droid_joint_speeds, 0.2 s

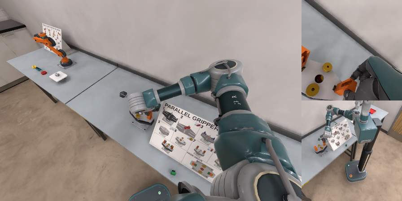R joints 86 42 -109 118 -129 99 -44, 476 -159 978, -1 1 -100, 57 -82 -1, 8, tips 15 30 124, 15 62 125, 6 45 63, -10 42 56, -22 41 51. Torso joints 800. Base. Camera 126 -31 1518, 61 -23 -76, -36 -93 0

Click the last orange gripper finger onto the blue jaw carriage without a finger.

[0.02, 0.00, 0.01, 0.02, 0.02, 0.02, 0.00, 1.00, 0.000, 0.000, 0.000, 0.000, 0.000, 0.000, 0.000, 0.000, 0.000, 0.000, 0.000, 0.000, 0.000, 0.000, 0.000, 0.000, 0.000, 0.000, 0.00]
